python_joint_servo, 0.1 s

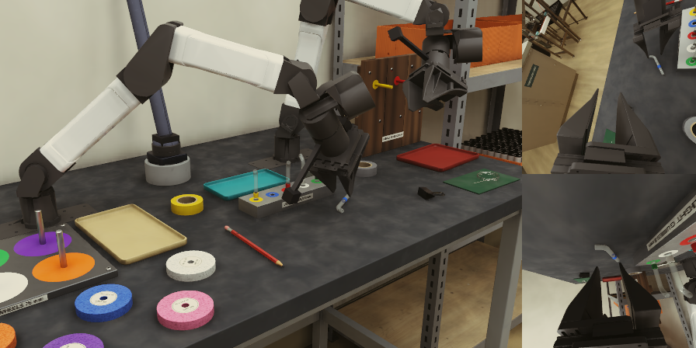R joints 50 50 56 45 58 -45, 368 172 40, -15 65 -74, -97 -24 -1, 34. L joints -34 11 97 66 37 49, 404 342 193, 49 -63 -60, -80 -5 -60, 34. Camera 1050 -548 417, -75 58 -33, 61 79 -1
right.servo_j([0.879, 0.876, 0.986, 0.780, 1.008, -0.793])
right.gripper.move(0.034)
left.servo_j([-0.587, 0.193, 1.689, 1.154, 0.652, 0.855])
left.gripper.move(0.034)

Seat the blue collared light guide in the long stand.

right.servo_j([0.879, 0.876, 0.986, 0.780, 1.007, -0.793])
right.gripper.move(0.032)
